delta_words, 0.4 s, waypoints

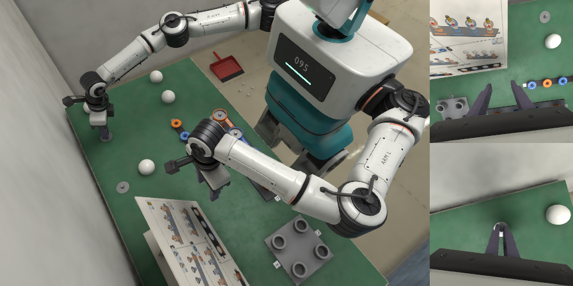R -406 829 558, -20 98 -4, -17 0 99, 11. L -10 700 290, 0 100 0, -54 0 84, 54. Base. Camera 848, 1 85 53, 100 -1 0

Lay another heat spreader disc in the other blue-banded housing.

R right 16 up 48 near 4 ccw 1 close 10 B500500500
